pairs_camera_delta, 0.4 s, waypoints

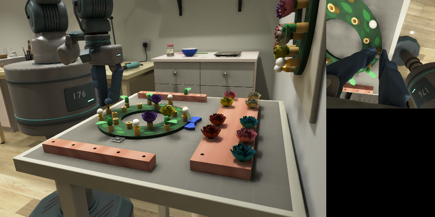R -157 -20 671, 5 95 31, -88 -11 46, 13. Camera 1024, -5 -95 -31

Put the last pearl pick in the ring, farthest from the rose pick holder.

position x=+0 y=+10 z=+4 grip=-5
